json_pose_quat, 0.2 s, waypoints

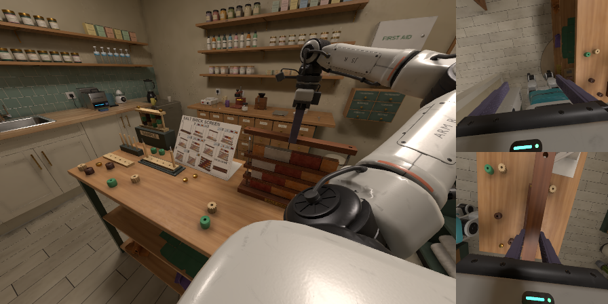R 131 -642 309, 3 0 -100, 0 -100 0, 37. L 363 85 492, 0 0 -100, 0 -100 0, 128. Base. Head -63 29. Camera 111 -81 527, 40 -78 -48, -89 -45 0
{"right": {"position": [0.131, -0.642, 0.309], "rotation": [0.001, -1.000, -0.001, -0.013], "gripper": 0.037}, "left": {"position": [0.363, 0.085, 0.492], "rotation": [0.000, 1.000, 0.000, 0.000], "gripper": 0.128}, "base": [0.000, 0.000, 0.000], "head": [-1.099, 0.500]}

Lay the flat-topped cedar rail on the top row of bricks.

{"right": {"position": [0.125, -0.641, 0.309], "gripper": 0.000}}
